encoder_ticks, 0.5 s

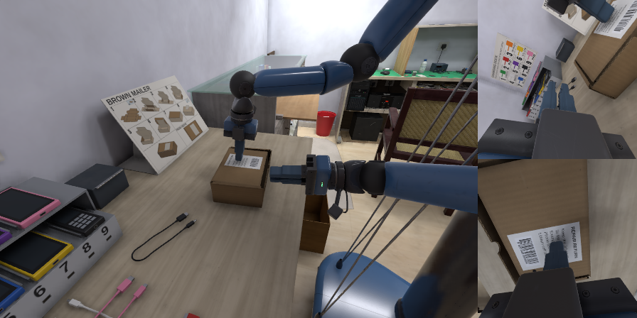R joints -28 29 61 -2 -85 -72, 562 31 909, 8 1 -100, 98 17 9, 0. L joints -39 -26 93 75 51 -136, 414 159 952, 98 17 -8, -2 -30 -95, 8. Torso joints 809. Base. Camera 318 608 1266, 34 -79 -51, -93 -37 -3
1732,2374,2738,2031,1085,1230,0,1601,1749,3101,2907,2628,502,8,809,0,0,2048

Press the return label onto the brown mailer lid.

1730,2362,2729,2031,1104,1232,0,1606,1751,3098,2905,2624,503,9,809,0,0,2048
